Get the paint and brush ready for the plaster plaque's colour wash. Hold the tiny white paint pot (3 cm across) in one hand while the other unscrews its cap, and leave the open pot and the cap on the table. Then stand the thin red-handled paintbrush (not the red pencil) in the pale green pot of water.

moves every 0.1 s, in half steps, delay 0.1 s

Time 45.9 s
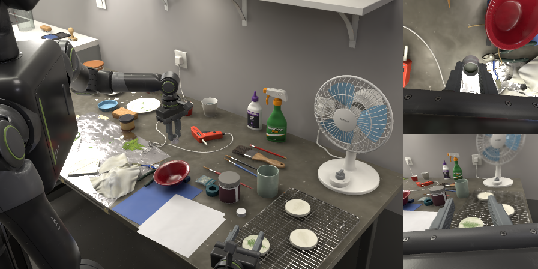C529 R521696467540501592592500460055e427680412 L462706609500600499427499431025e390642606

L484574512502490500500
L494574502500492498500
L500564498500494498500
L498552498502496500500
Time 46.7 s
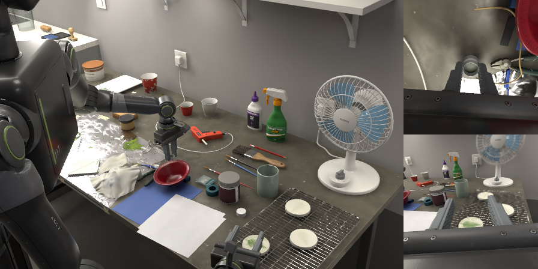C529 R521696467540501592592500460055e427680412 L459731613500600499434500425025e390656596

hold
hold
hold
hold
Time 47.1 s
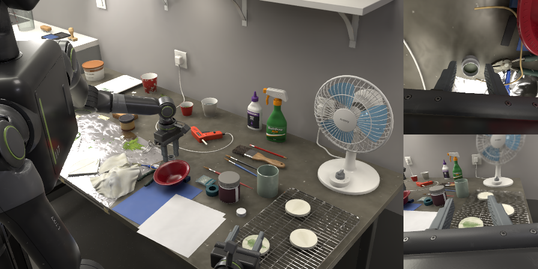C529 R521696467540501592592500460055e427680412 L458731613500600499434499425046e390656596

hold
hold
hold
R500500496
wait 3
L498484498
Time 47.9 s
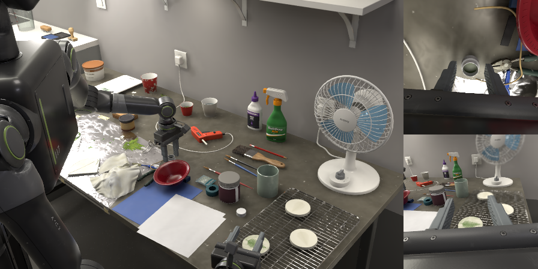C529 R521696467540501592592500460055e428680411 L458731613500600499434499425046e390656596

L498466498
L498448500
L502432496500500500497
L514420490500500498500
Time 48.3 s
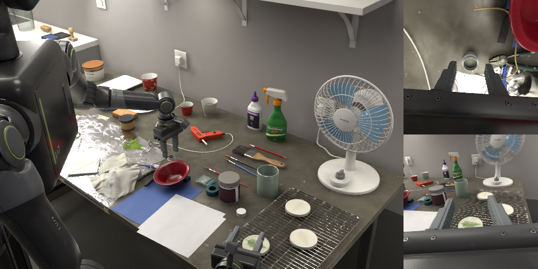C529 R521696467540501592592500460055e428680411 L458723613500600500434500425046e388650601

L529418481498500498500
L551436467496498496500
L571460456496498496495
R500500498 L581480450496500496500
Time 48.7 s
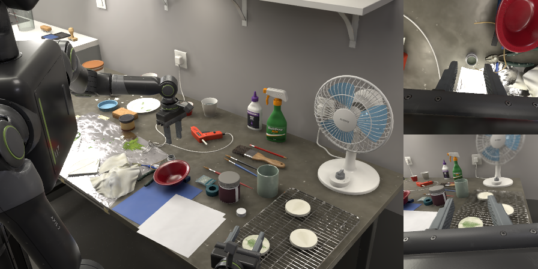C529 R521696467540501592592500460055e428680411 L467708608503600498434500425038e395647603

L583494448494500494495
L581498446494500494500
L581498448496498494495
L583498448496498494500
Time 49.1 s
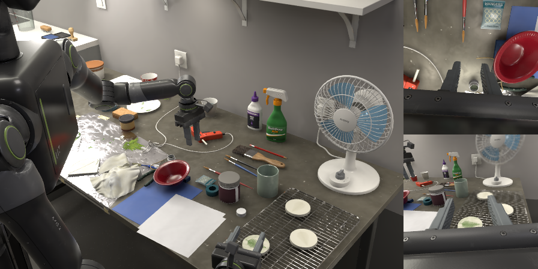C529 R522696467540501592592500460055e428680411 L484707598506600494434499425033e408655596

L583500448496500494495
L581508448496500494500
L573518452496498494497
L555534463496498494500
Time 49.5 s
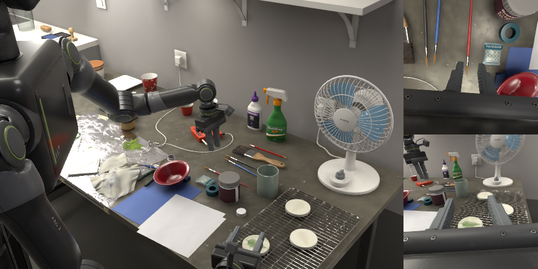C529 R521696467540501592592500460055e428680411 L503708587510599491435500424023e425661585

L535546475
L516542486498500496500
L504530492
L500514496
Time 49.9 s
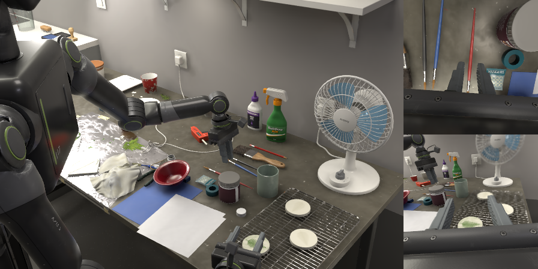C529 R521696467540501592592500460055e427680411 L513718581513598488435500424020e433664576

L498502498
hold
hold
L498510498
L500524496
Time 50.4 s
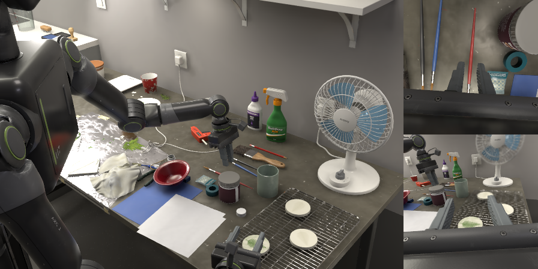C529 R521696467540501592592500460055e428680411 L513719581513598488435500424020e433664575

L502538494
L502546492
L502544492
L502536494502498500500
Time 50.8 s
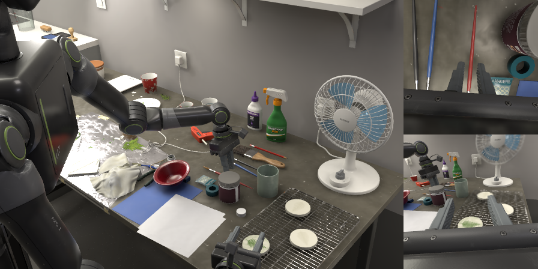C529 R521696467540501592592500460055e428680411 L513727580513598488435500424020e434665572

L500526496
L500518496
L500508498
hold
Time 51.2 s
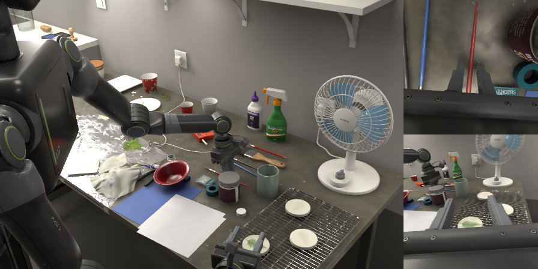C529 R521696467540501592592500460055e428680411 L514734579513599489436500423020e437665569

hold
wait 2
L498498498500500498492
hold
hold
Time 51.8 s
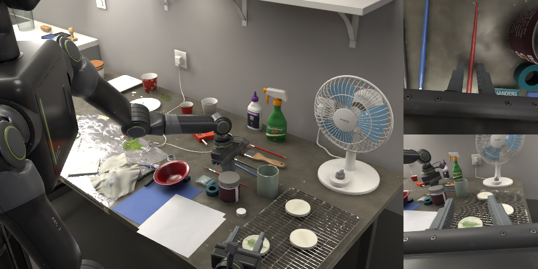C529 R521696467540501592592500460055e427680411 L514735579514598489436500423020e436666569

hold
L498496498500500500495
hold
L498498498500500500497
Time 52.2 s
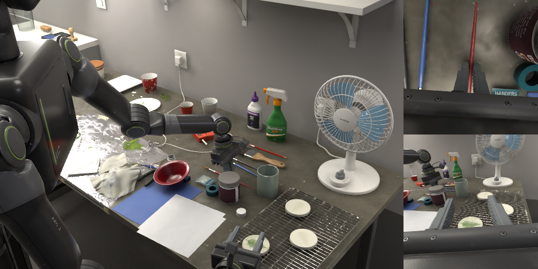C529 R521696467540501592592500460055e428680411 L514735579514598489436500423007e436665569

hold
hold
hold
L498488498
L498474500
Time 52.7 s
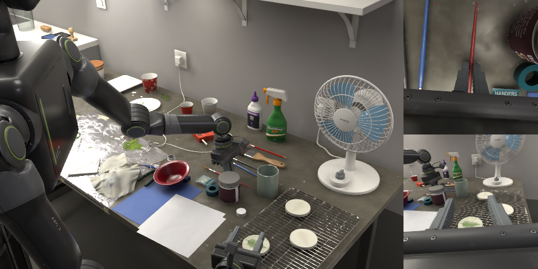C529 R521696467540501592592500460055e428680411 L514735579514598489436500423006e436665569

L496456500
L496436498
L500418496
L506404494496500496500
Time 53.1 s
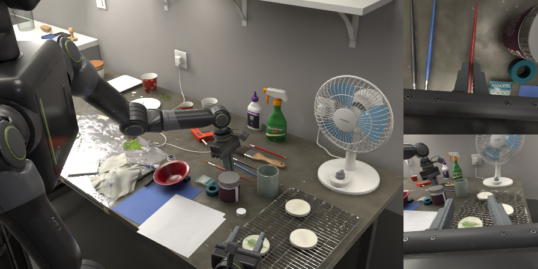C529 R521696467540501592592500460055e428680411 L514726579514598489436500423006e434665572

L516404484490502490500
L529408475484502484500
L539418469481502479500
L543432465479502475500
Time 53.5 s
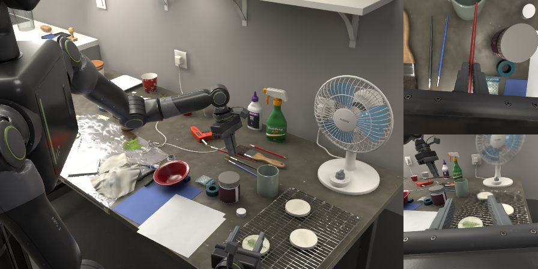C529 R521696467540501592592500460055e428680411 L519703576523595480435500424006e434660580

L543442465477500473500
L543448463475500473500
L545452465477502473500
L543458465477502473500
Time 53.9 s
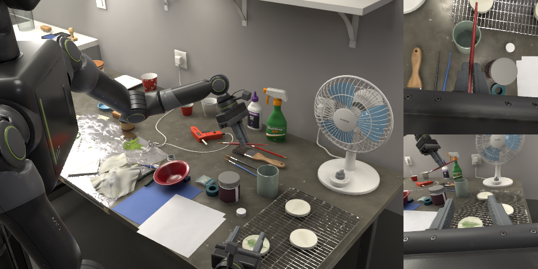C529 R521696467540501592592500460055e428680411 L529691568541584464435499424006e435658582

L543464463477502473500
L543470463477502473500
L541474465477502473500
L541476467477502473500
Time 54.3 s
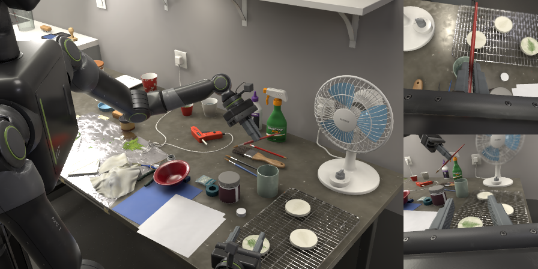C529 R521696467540501592592500460055e428680411 L540683560555566449433499426006e437658580

L541480467477502473500
L541484465479500473500
L537488469481500475500
L531490473481500479500
